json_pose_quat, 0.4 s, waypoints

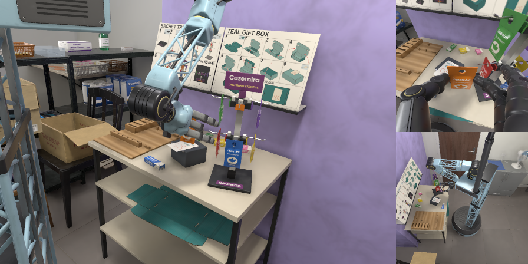R 439 106 223, 63 59 -51, 69 -73 0, 52, tips 0 -40 176, 30 95 176, 0 36 178, -30 95 176. Base. Camera 111 -694 552, 39 84 -37, 92 -39 7
{"arm": {"position": [0.439, 0.106, 0.223], "rotation": [0.184, -0.807, -0.321, -0.461], "gripper": 0.052, "thumb": [0.000, -0.040, 0.176], "index": [0.030, 0.095, 0.176], "middle": [0.000, 0.036, 0.178], "ring": [-0.030, 0.095, 0.176]}, "base": [0.000, 0.000, 0.000]}

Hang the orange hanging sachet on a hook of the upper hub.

{"arm": {"position": [0.473, 0.004, 0.261], "rotation": [0.202, -0.792, -0.354, -0.455], "gripper": 0.038, "thumb": [0.000, -0.034, 0.175], "index": [0.030, 0.094, 0.177], "middle": [0.000, 0.028, 0.177]}}
